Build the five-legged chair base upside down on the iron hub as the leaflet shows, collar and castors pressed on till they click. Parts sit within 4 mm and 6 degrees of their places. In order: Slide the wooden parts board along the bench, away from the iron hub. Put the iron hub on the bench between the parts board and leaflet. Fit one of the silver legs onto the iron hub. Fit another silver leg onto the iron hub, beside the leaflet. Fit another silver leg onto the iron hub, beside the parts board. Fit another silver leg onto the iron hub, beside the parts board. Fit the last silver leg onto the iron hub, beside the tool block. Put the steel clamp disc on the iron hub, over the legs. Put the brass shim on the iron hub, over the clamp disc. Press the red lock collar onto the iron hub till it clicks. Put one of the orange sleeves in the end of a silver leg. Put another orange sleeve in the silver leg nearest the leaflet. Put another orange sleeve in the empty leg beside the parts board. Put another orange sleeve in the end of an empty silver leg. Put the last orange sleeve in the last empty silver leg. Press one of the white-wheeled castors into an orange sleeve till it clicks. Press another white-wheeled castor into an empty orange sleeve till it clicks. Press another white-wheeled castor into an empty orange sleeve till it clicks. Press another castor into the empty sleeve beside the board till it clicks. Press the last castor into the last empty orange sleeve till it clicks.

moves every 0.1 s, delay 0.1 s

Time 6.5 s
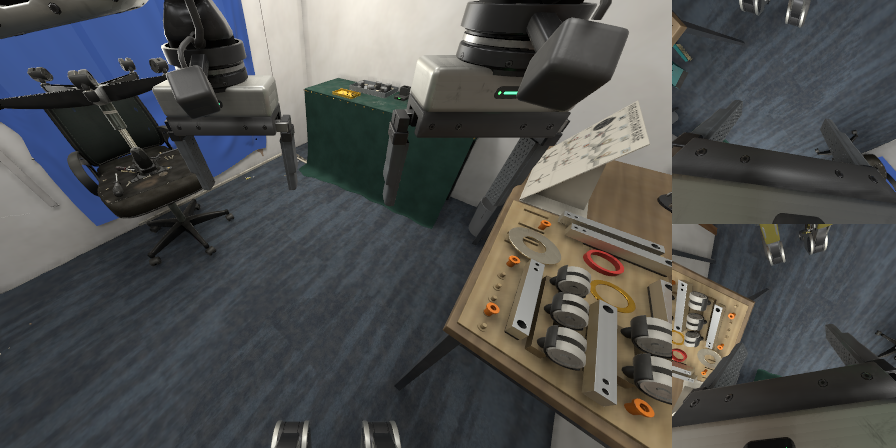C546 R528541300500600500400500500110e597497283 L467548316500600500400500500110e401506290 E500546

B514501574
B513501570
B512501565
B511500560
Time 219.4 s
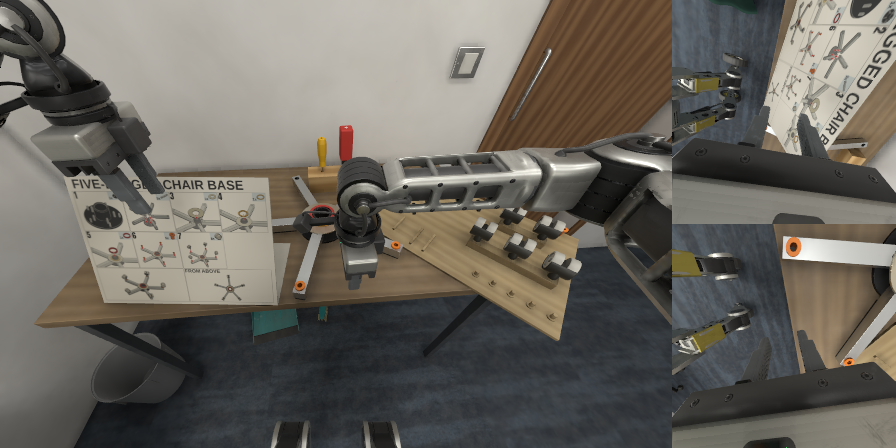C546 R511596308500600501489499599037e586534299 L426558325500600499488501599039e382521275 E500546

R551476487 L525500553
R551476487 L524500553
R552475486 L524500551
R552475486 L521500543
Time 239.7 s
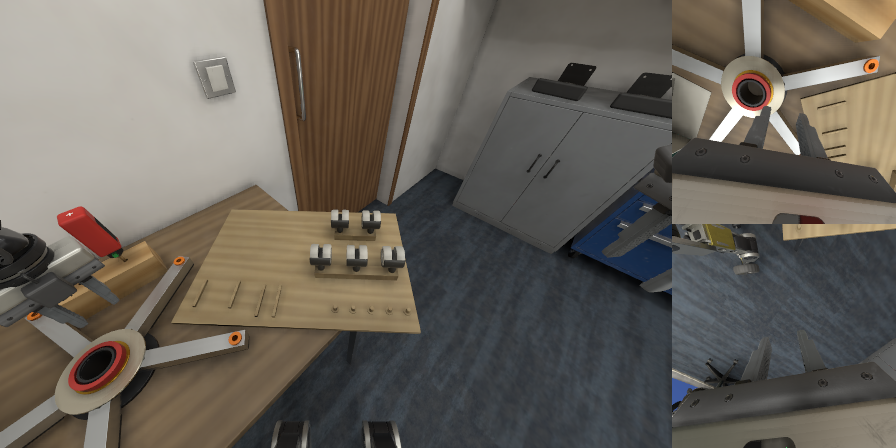C546 R587559288500600500489500599037e628528233 L401596290501600498557501582037e368528230 E500546

L558504506499514499500
L557504509499515499500
L557504512500515499500
L557504514500514499500
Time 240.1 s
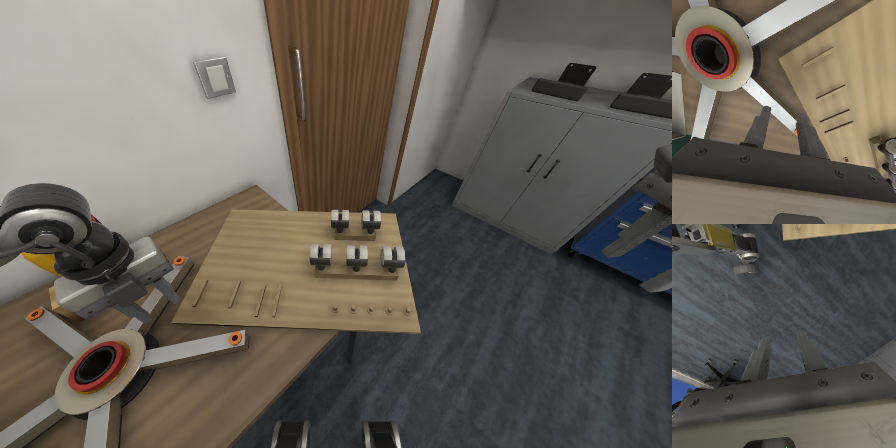C546 R587559288500600500489500599037e628528233 L426598294502600497574500568037e371536253 E500546

L556503516499514499500
L555503519499514499500
L554504520500514500500e539513555
L554504521500515500500
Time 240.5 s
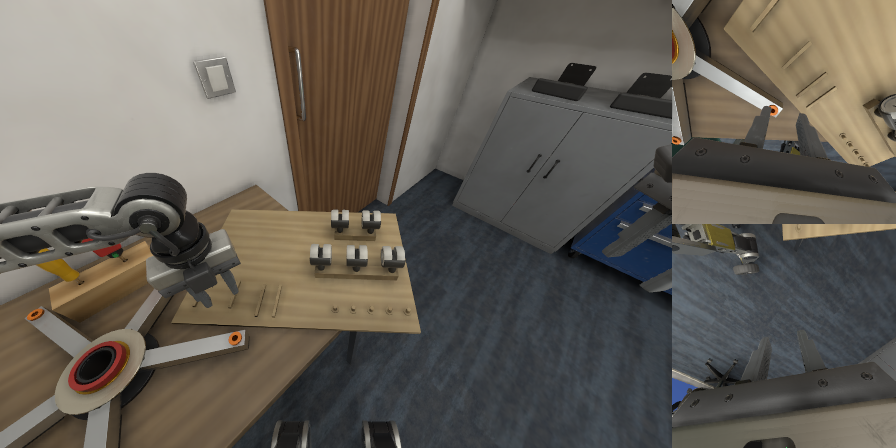C546 R587559288500600500489500599037e628528233 L450599301502600496586501551037e385544278 E500546

L554503523500515499500
L553503524500514499500
L552504525500514499500
L552504527500514499500
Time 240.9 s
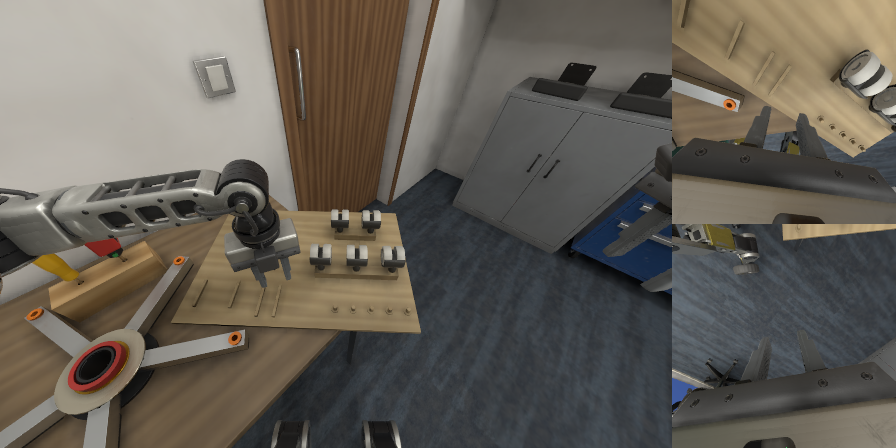C546 R587558288500600500489500599037e628528233 L473601311501600495595501531037e406548295 E500546

L551503528500514499500
L550503529500513499500
L548504529500513499500
L546504528500513499500
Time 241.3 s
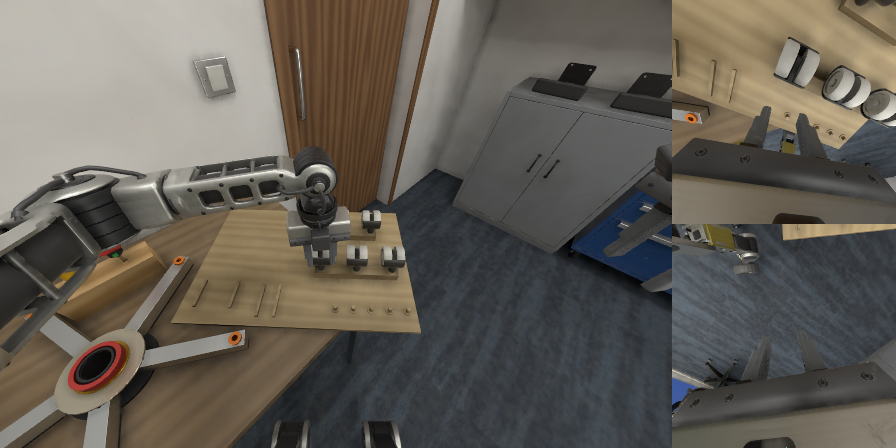C546 R587558288500600500489500599037e628528233 L495602323500600494599500511037e429548304 E500546

L538503523500510500500
L527502516500507500500
L515501510501504499500
L505500505501502499500
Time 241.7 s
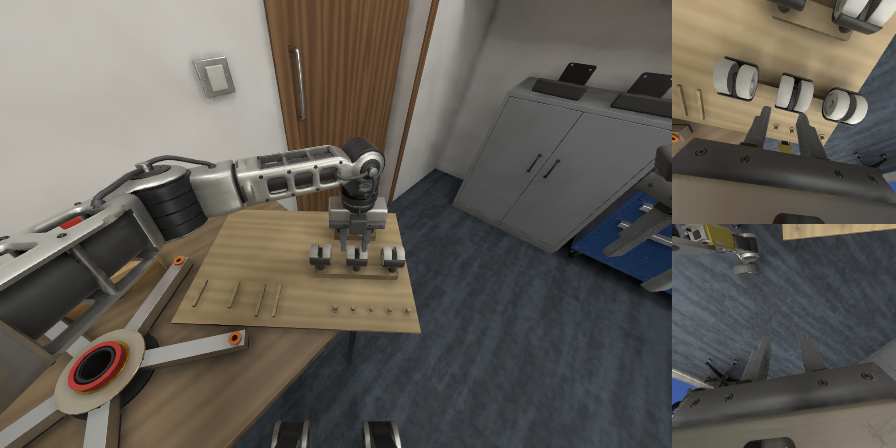C546 R587558288500600500489500599037e628528233 L510603331499600493600501497037e445546305 E500546

hold
hold
hold
hold
L500500500500500500527
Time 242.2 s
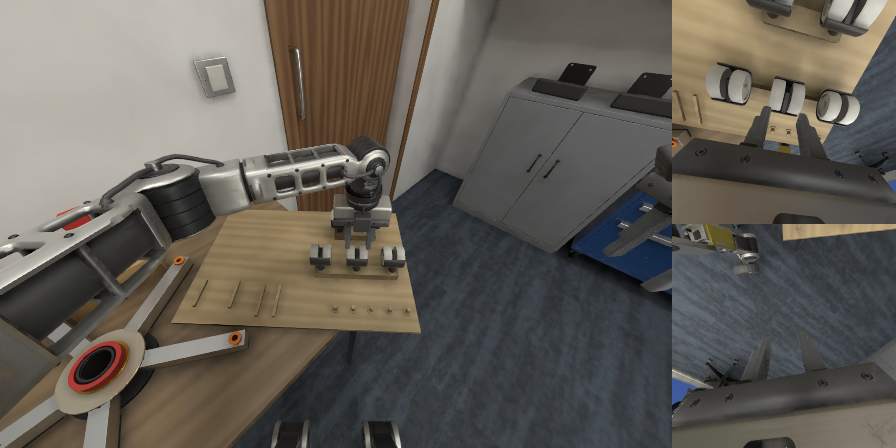C546 R587558288500600500489500599037e628528233 L510603332500600494600500496037e445546305 E500546

hold
hold
hold
L500506501
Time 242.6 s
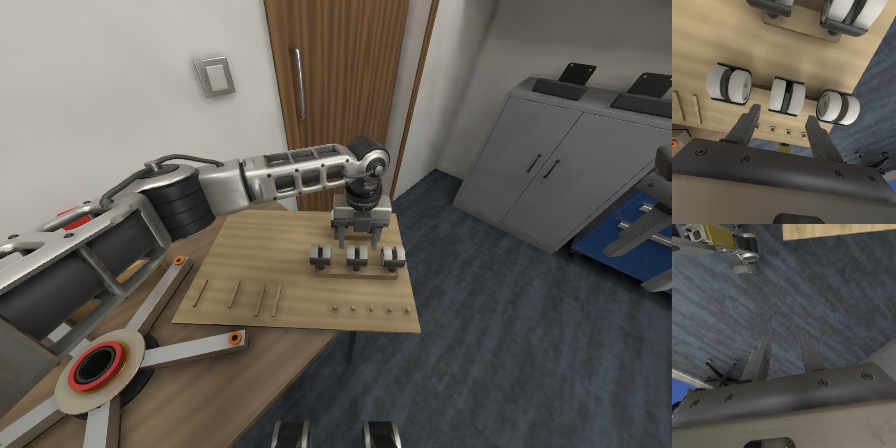C546 R587558288500600500489500599037e628528233 L510603332500600494600500496064e445546305 E500546

L501517503
L501525503
L500528502501500500500
L500525501
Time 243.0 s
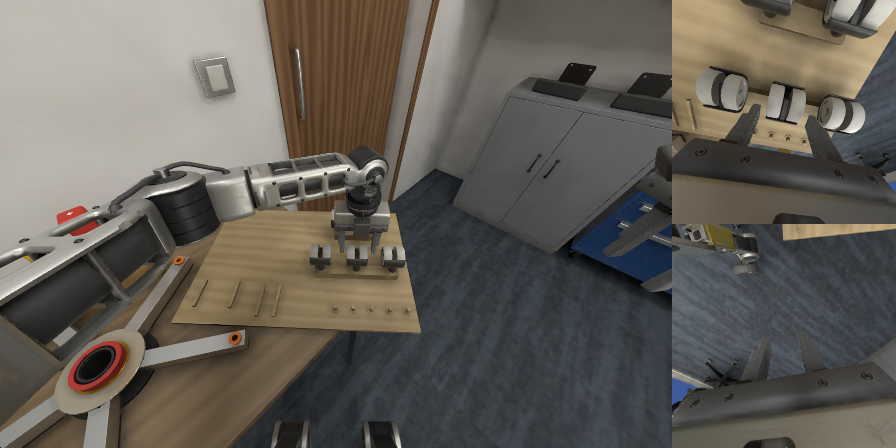C546 R587558288500600500489500599037e628528233 L510611333500600494600500496064e447550304 E500546

L500519499
L500512500
hold
hold
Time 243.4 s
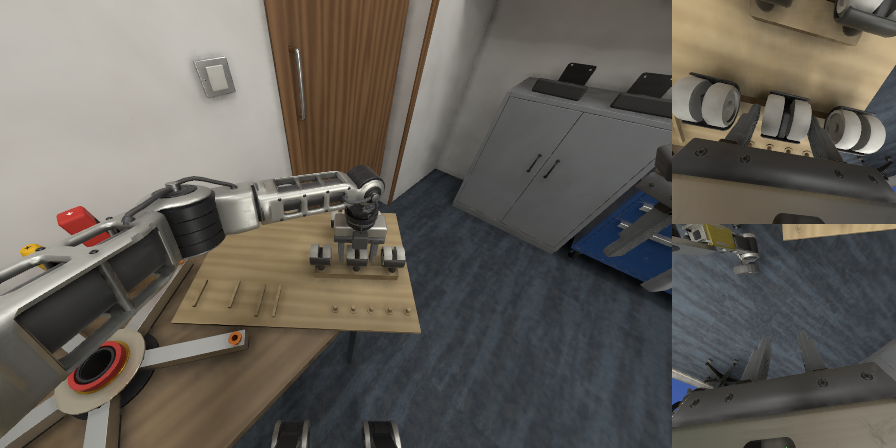C546 R587558288500600500489500599037e628528233 L510618333500600494600500496064e447553303 E500546

hold
hold
L500500500500500500460
L500500500500500500460
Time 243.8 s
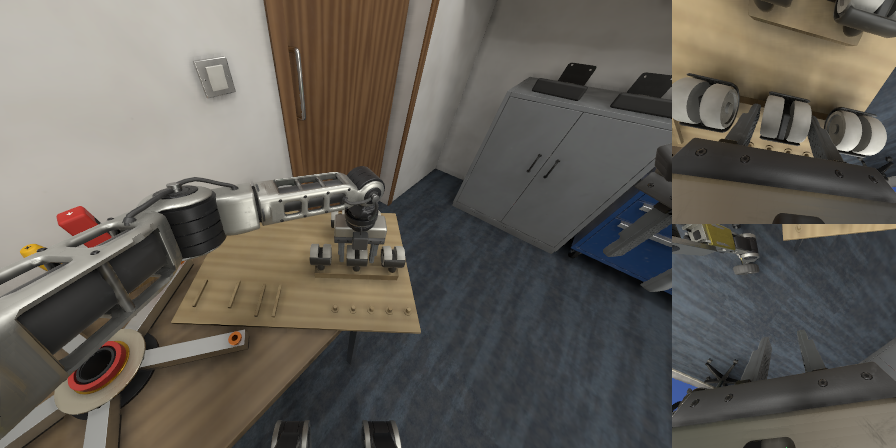C546 R587558288500600500489500599037e628528233 L511618333500600495600500496050e447553303 E500546

L500500500500500500460
L500500500500500500490
L500498500500500500490
L500488500500500500490
L499474500
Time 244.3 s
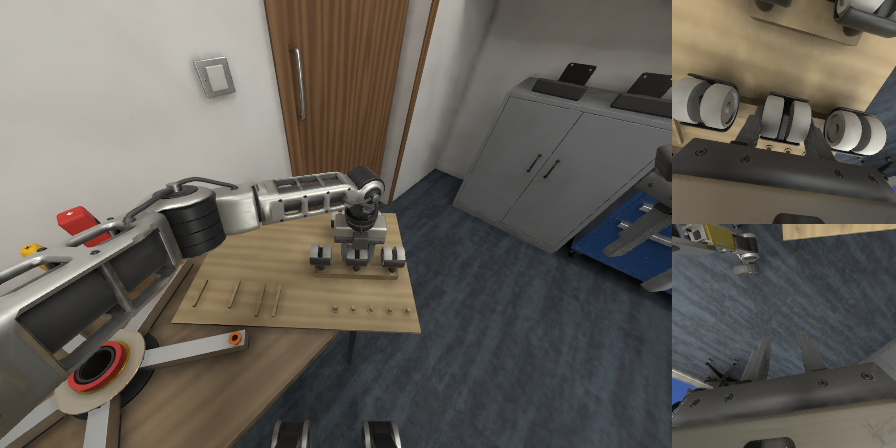C546 R587558288500600500489500599037e628528233 L510616333500600495600500496049e447552303 E500546

L492462498500498500500
L482456496499496500500
L467460494499493500500
L455469491498491500500
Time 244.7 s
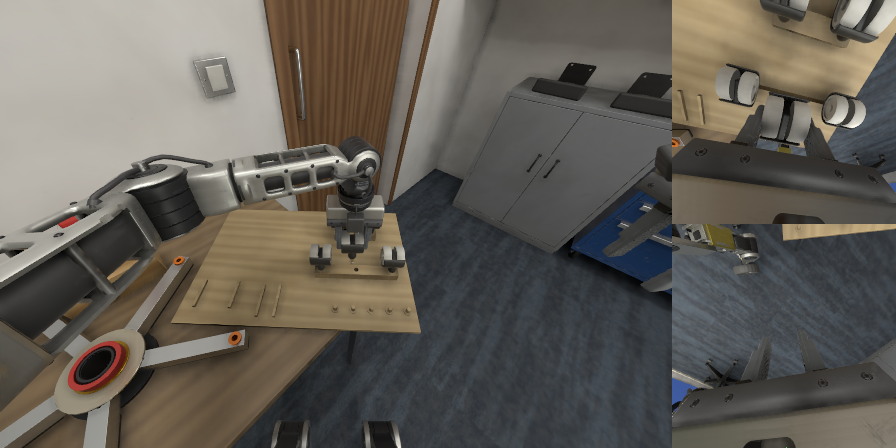C546 R587558288500600500489500599037e628528233 L503599332500600495600500502049e437545305 E500546

L448478489498490500500
L445484488498489500500
L444488488498489500500
L443489488498489500500
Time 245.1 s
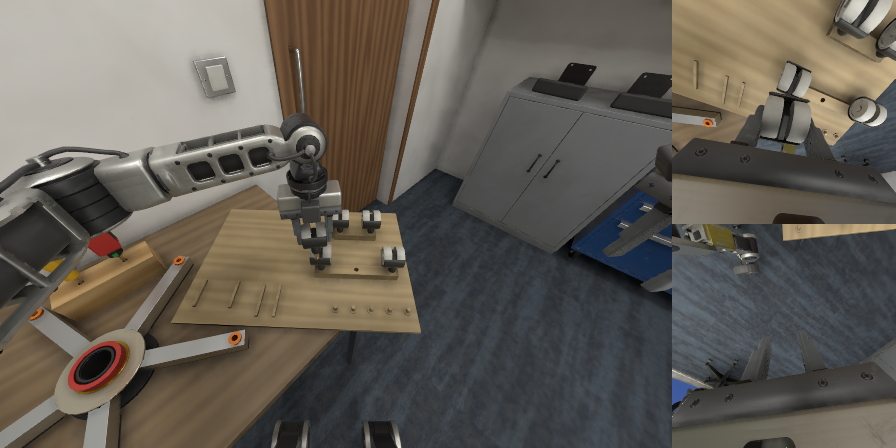C546 R587558288500600500489500599037e628528233 L480591327502600493598499517049e414542300 E500546

L443490487498489500500
L443490488498489500500
L444490488498489500500
L444490488498489500500
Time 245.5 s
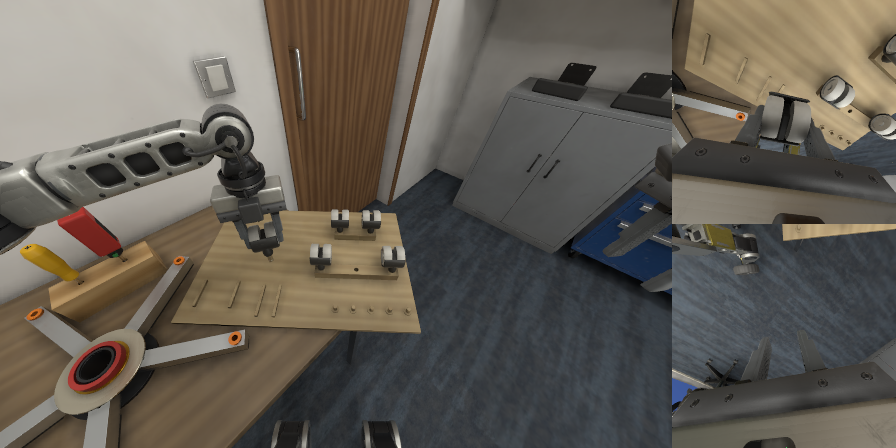C546 R588558288500600500489500599037e628528233 L456587322504600491594499533049e393540288 E500546

L444490487498489500500
L444489488498489500500
L444489488498489500500
L444489488498489500500
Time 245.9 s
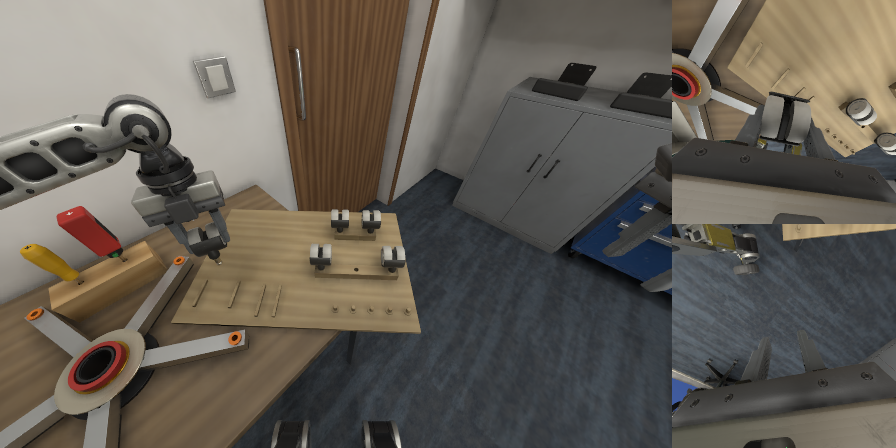C546 R588558288500600500489500599037e628528233 L432582316506599490587500549049e378537270 E500546

L444489488499489500500
L445489489499489500500
L445489489499489499500
L445489489499489499500
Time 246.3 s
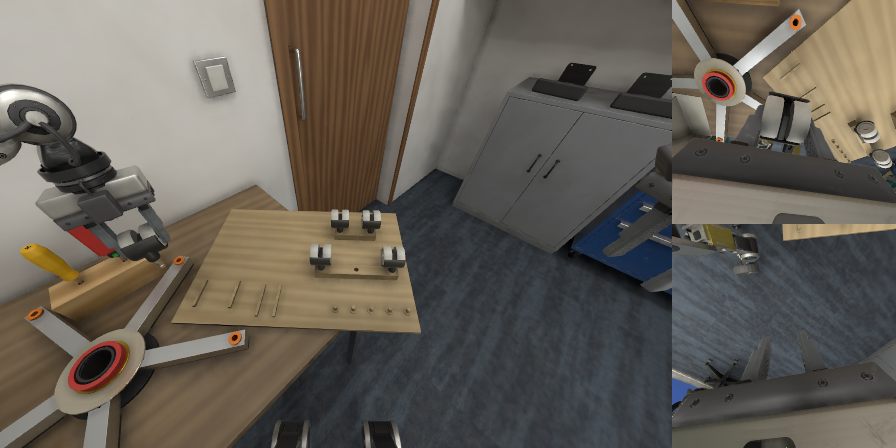C546 R587558288500600500489500599037e628528233 L408578311509599489578499562049e371533253 E500546

L444489488499489500500
L444489488499489500500
L445489488499489500500
L445489489499489499500
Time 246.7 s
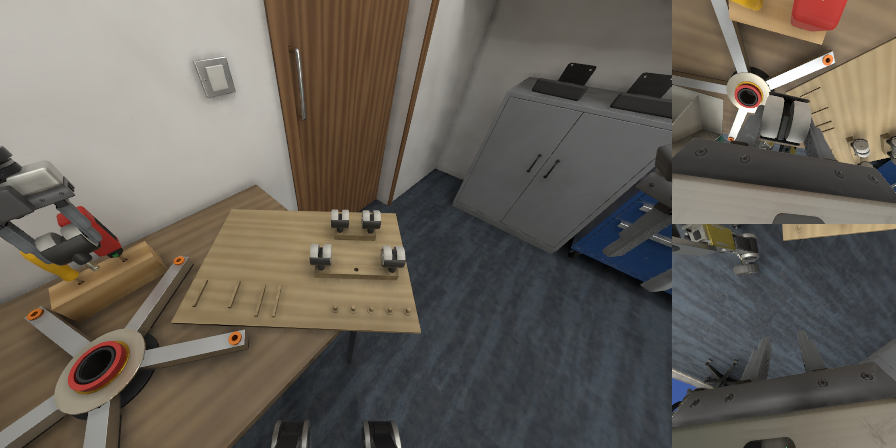C546 R587558288500600500489500599037e628528233 L383573306512599490567500574049e368530241 E500546

L445489489499489499500
L445491489499489500500
L445496489499489500500
L446504489499489500500
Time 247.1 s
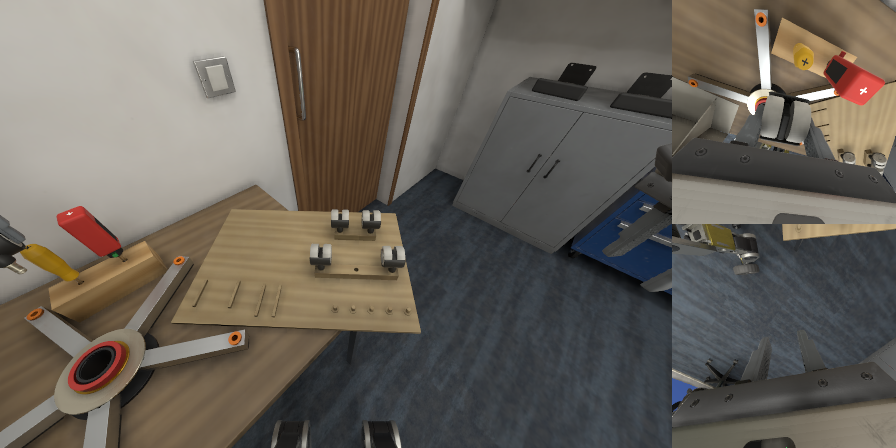C546 R587558288500600500489500599037e628528233 L360569301516598491553499585049e368529237 E500546

L452520490499490500500
L461536492499492500500
L472548495499495500500
L481554497500496500500
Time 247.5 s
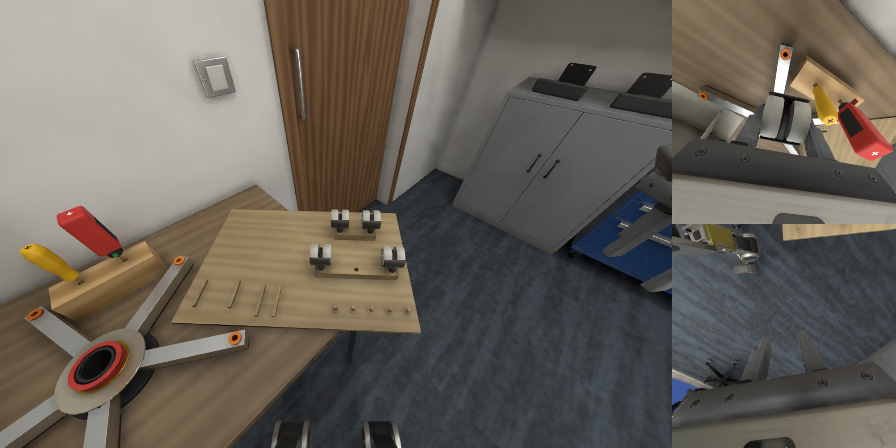C546 R588558288500600500489500599037e628528233 L342583297518598491543500590049e368530239 E500546

L489556499
L494554499500499501500
L497544500
L499532500
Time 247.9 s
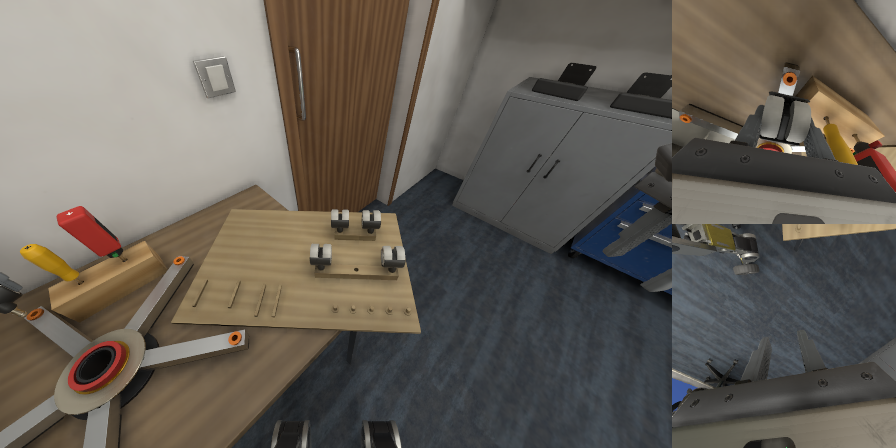C546 R588558288500600500489500599037e628528233 L339605296518598492540501591049e369534243 E500546

L500516500e500501505
L500505500
hold
hold
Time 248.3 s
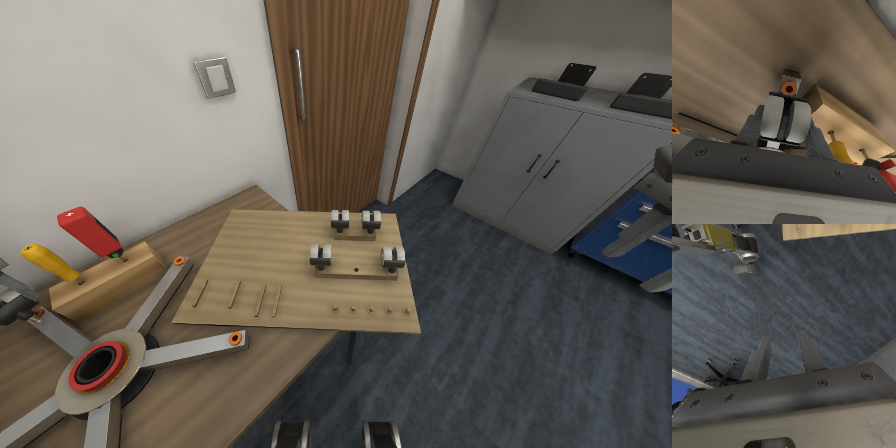C546 R587559288500600500489500599037e628528233 L339610297518598492541500591049e369535244 E500546

hold
L493500504
L486501507
L485502509
L486502508
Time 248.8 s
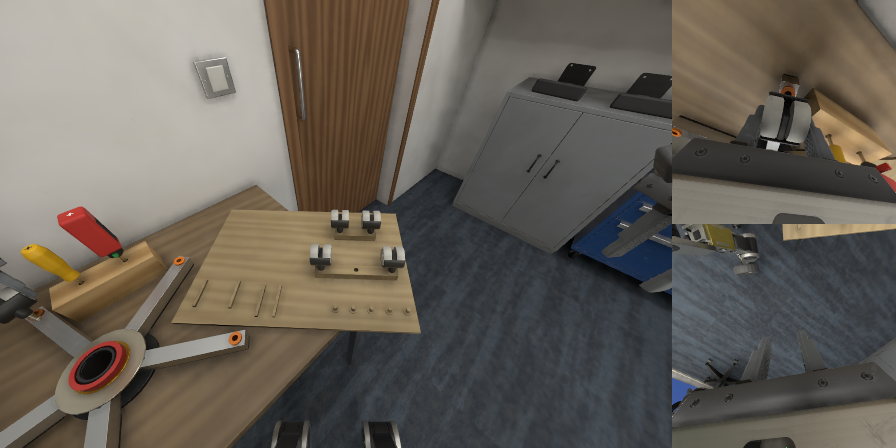C546 R588559288500600500489500599037e628528233 L335610298518598492540500591049e370538251 E500546

L489502506500500501500
L491503505
L494503503
L497502501
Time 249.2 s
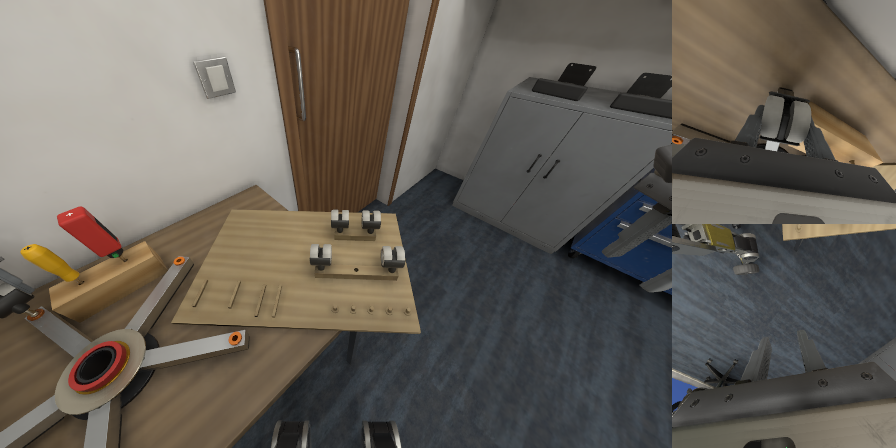C546 R588559288500600500489500599037e628528233 L330611301517598492540501591049e373541259 E500546

L498501501
L497502501
hold
L498502501500500501500
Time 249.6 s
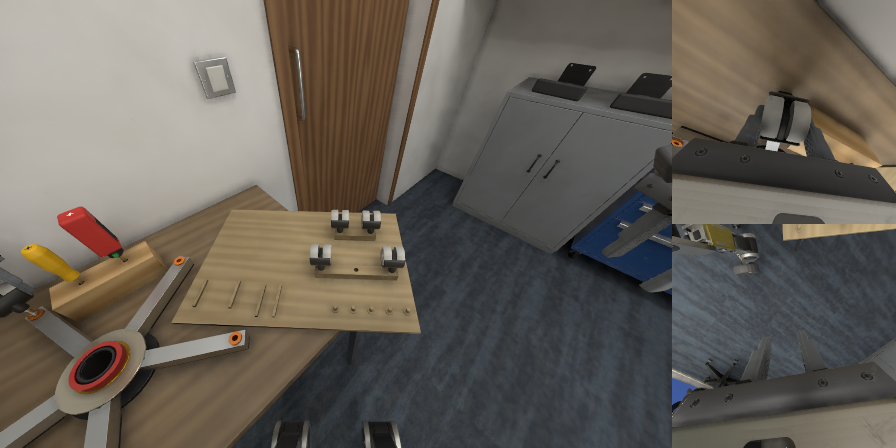C546 R587559288500600500489500599037e628528233 L329612301517598491541501591049e374542262 E500546

L499502501501500504500
L501501500503500507500
L503500497504500509500
L504501497505500510500
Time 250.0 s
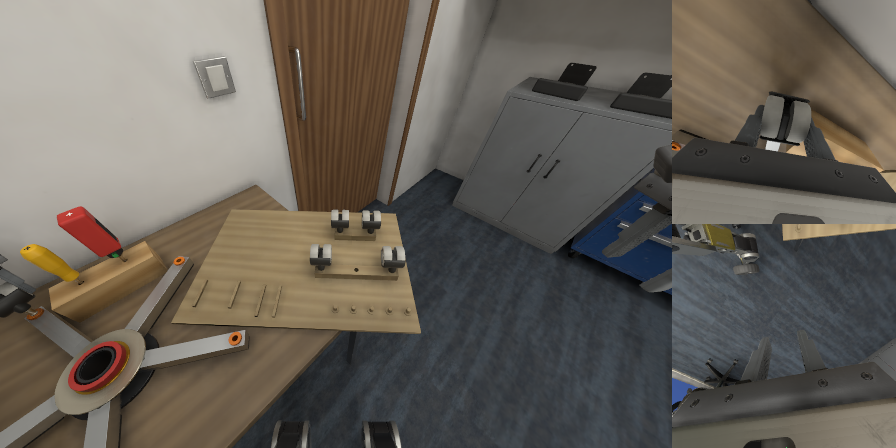C546 R588559288500600500489500599037e628528233 L330612301510599494541502591049e370538251 E500546

L505502498505500509500
L504501499503500505500
L501500500
hold
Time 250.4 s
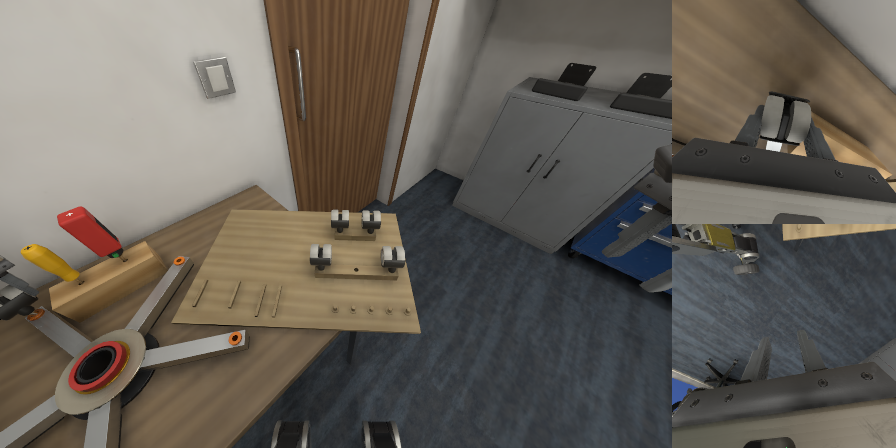C546 R587559288500600500489500599037e628528233 L331613300499600499540501591049e369535244 E500546

hold
L500505500
L500510500
L500513500
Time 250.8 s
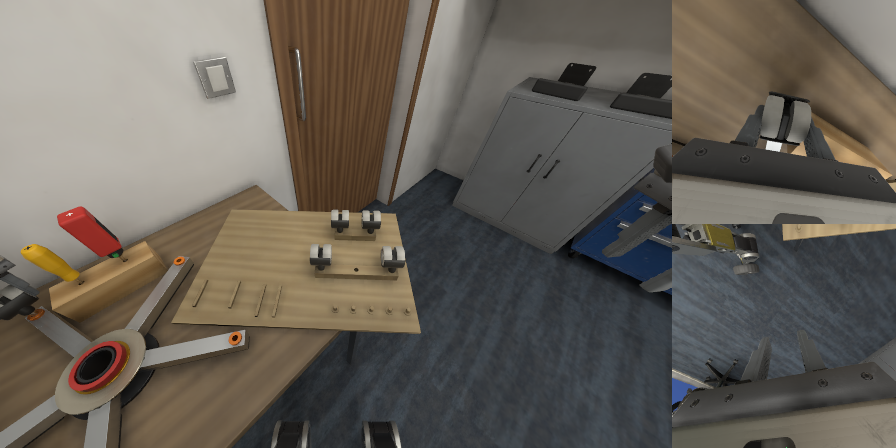C546 R587559288500600500489500599037e628528233 L331614301500600499540501591049e369536245 E500546

L501512500
L501514500
L501517500
hold
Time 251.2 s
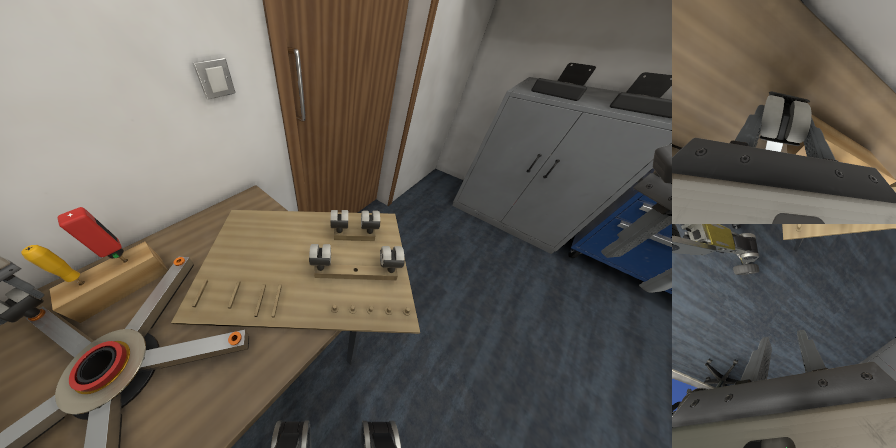C546 R587559288500600500489500599037e627528234 L330616301499600499540501592049e368537246 E500546

hold
hold
L501510499
L501505499
L501501499
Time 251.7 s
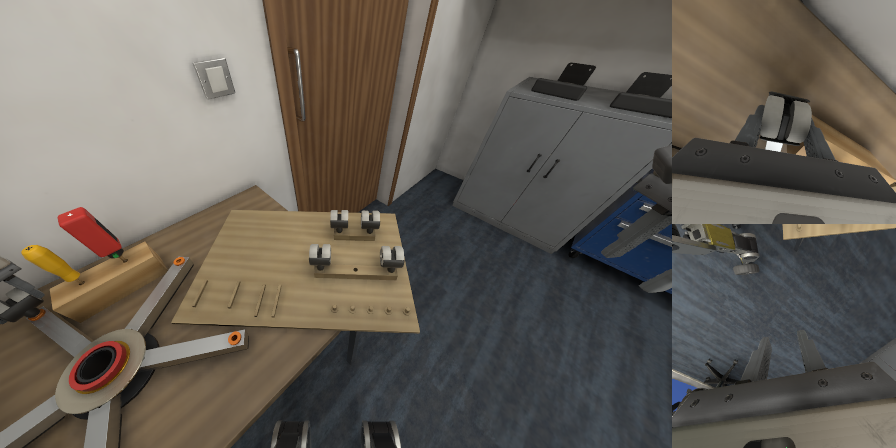C546 R587559288500600500489500599037e627528233 L330616301499600500540501592049e368536245 E500546

L500499499
L500498499
L500497499
L500496499
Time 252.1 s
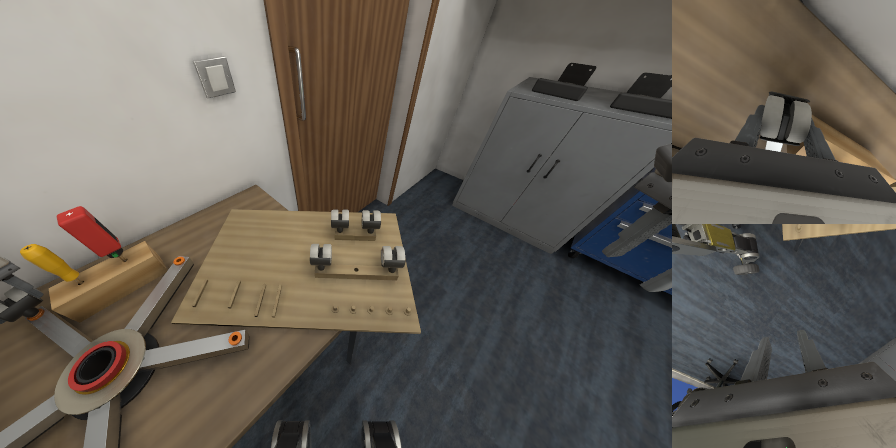C546 R588558288500600500489500599037e628528233 L331615300499600500540501592049e369536244 E500546

hold
hold
hold
L500499500500500500500
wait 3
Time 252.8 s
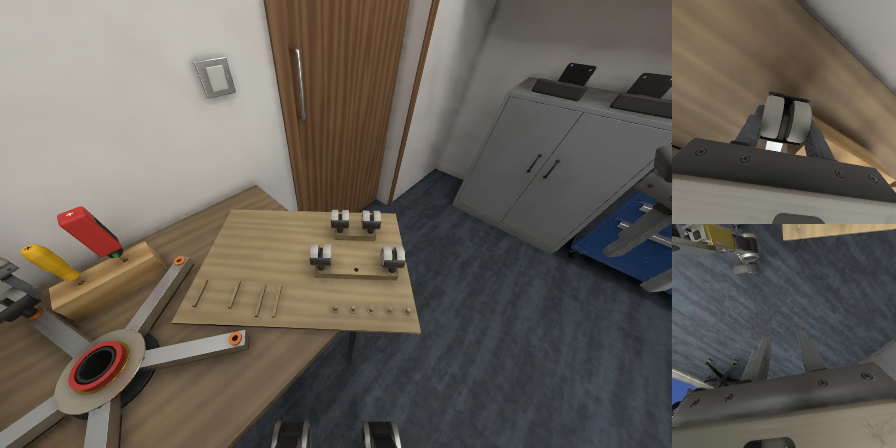C546 R588559288500600500489500599037e628528233 L331615301498600500540501592049e369535244 E500546

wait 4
R500500500500500500527 L500499500500500500513
L500500500
hold
hold
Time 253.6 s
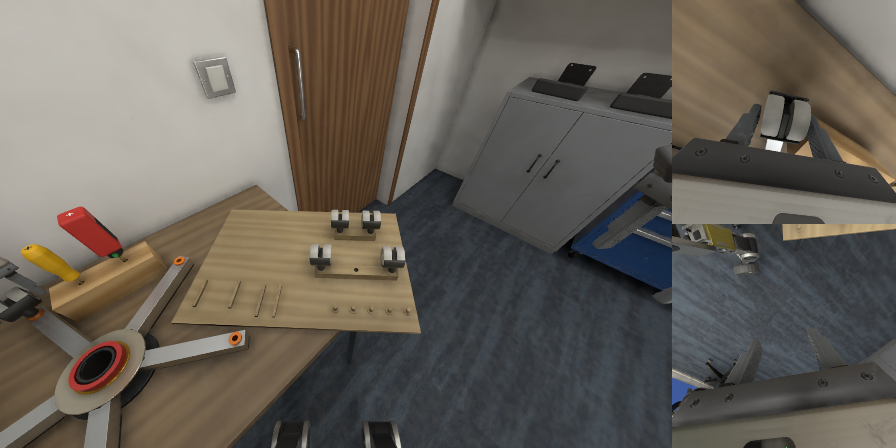C546 R587559288500600500489500599064e628528233 L331615301498600500540501592062e369535244 E500546

hold
R497503502500498500500 L501492499499500498500
R493506505500495500500 L501478499499500497500
R486512511500489501500 L501462500
R478518518500483501500 L502450500
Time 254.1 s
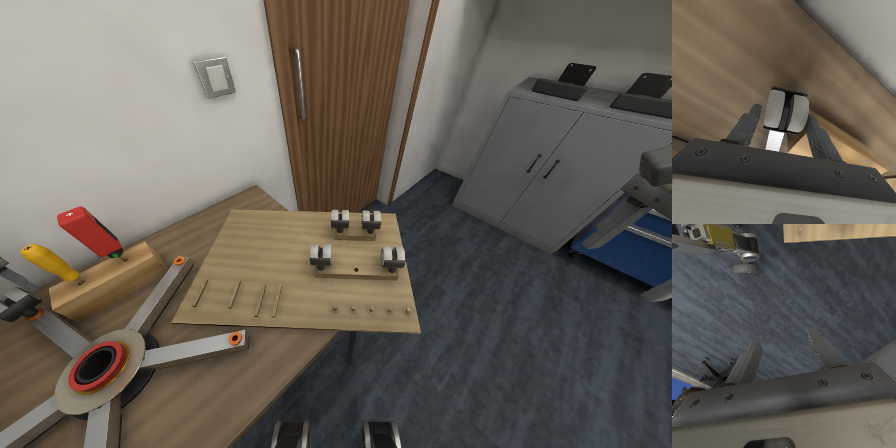C546 R584561290500600500480500598064e628528237 L331606300501600499540500592062e368533242 E500546

R470525525500478501500 L512449495
R464529529500474501500 L528455488
R462531530500472501500 L540463482
R461531530500471501500 L547470479
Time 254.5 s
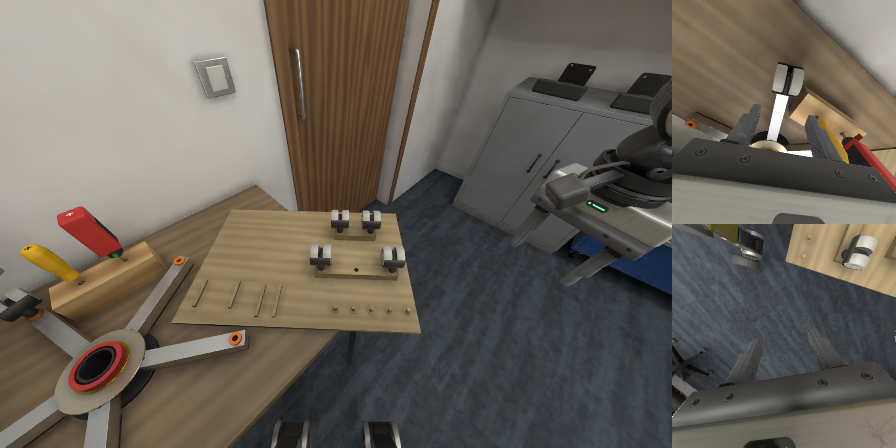C546 R570573302499600499446500584064e624528255 L341586296500600500540500592062e368527229 E500546

R461531531499471501500 L552475480
R461531531499471501500e474507547 L554476483e505492471
R461532532500471501500 L555476486e504496480
R461531532500471501500 L556477490e502500489
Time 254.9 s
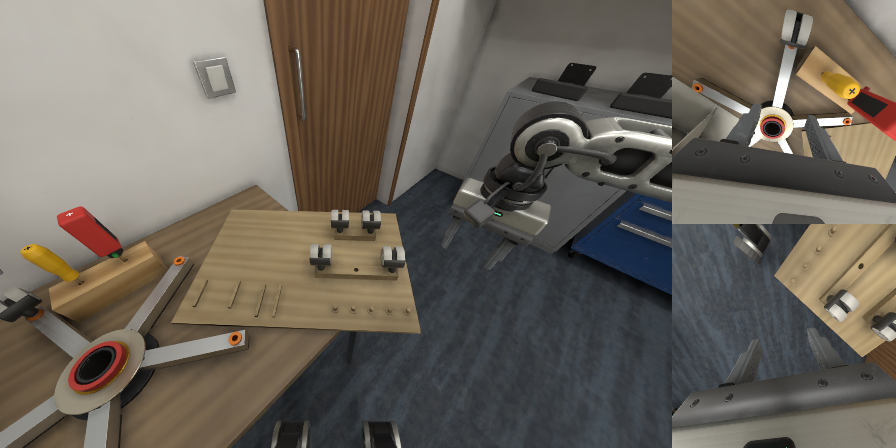C546 R553587315499600496416501554064e613531277 L363575289500600500540500592062e370523217 E500546

R462531531500471501500 L557478494
R463530530500472501500 L557477497
R469526525499477501500 L558477499
R477518519500483501500 L558477501
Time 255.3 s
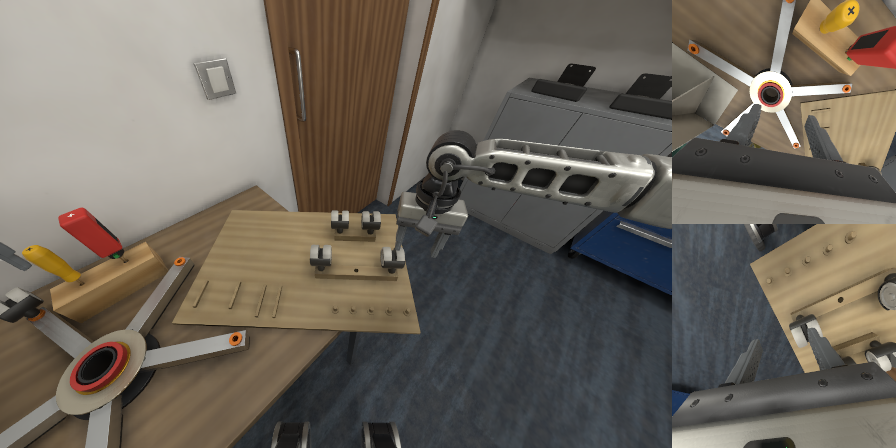C546 R537600327499600494401500517064e598538292 L387566287500600500540500592062e369524219 E500546

R485512513500488500500 L553479502
R490508509501492500500 L546482502
R494505505501496500500 L532488502
R498502502 L515495501
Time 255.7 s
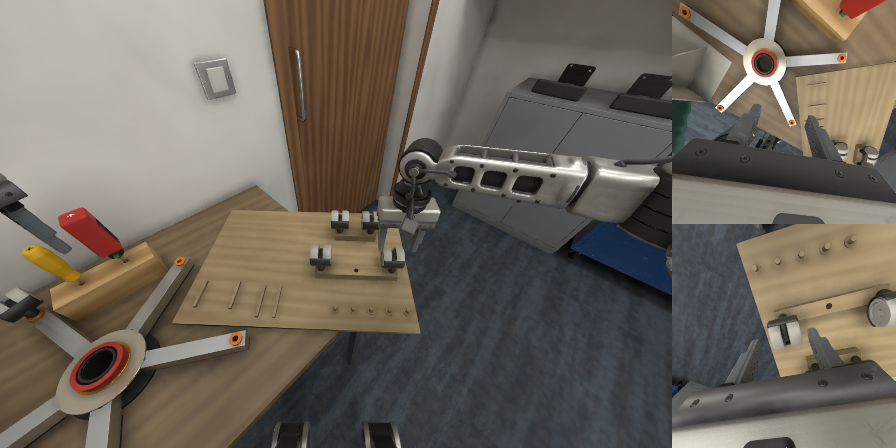C546 R533604331500600494400500504064e592540295 L406558288500600500540500592062e368526231 E500546

hold
R500500500500500500500
hold
hold
hold
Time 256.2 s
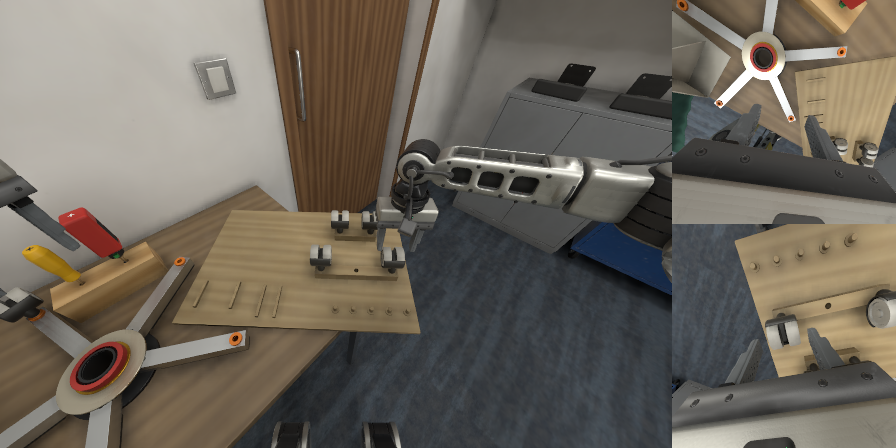C546 R532604331500600494400500504064e592540295 L407558288501600499540500592062e368527232 E500546

R502511501
R503522503500500501500
R502528502
R501527501
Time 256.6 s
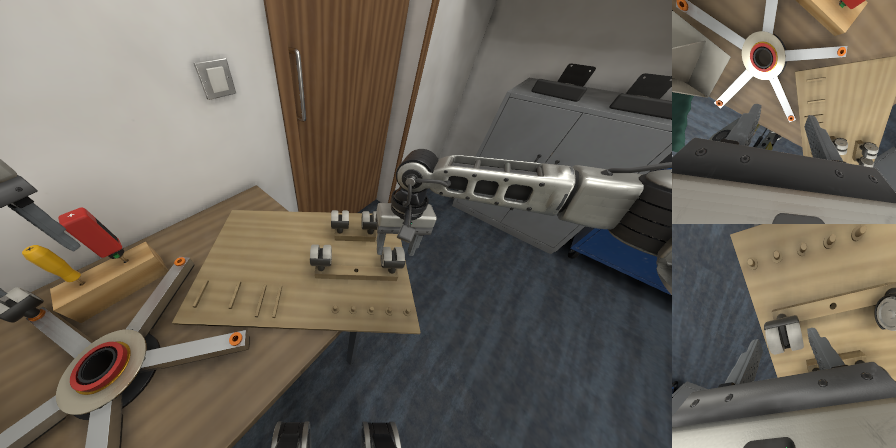C546 R533612332499600494400499504064e592543295 L407558288501600499540500592062e368527232 E500546

R500522500
R500516500
R500508500
hold
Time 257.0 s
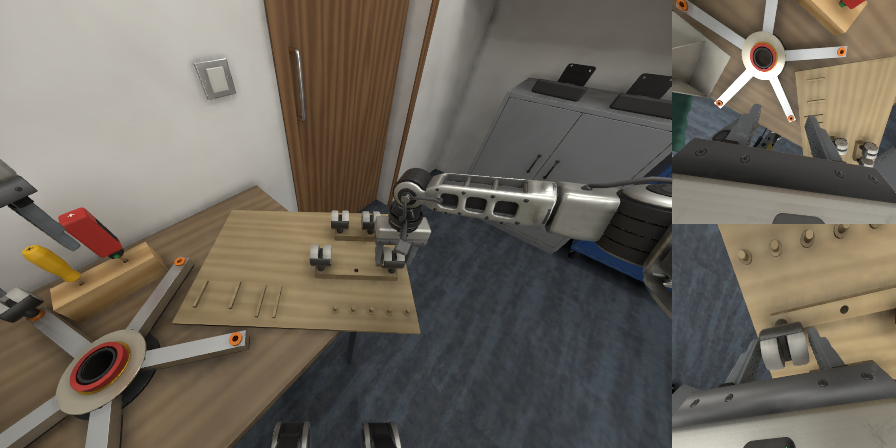C546 R533619332499600494400500504064e591547295 L407558288501600499540500592062e368527232 E500546

hold
R500500500500500500460
R500500500500500500460
R500500500500500500460
R500500500500500500490
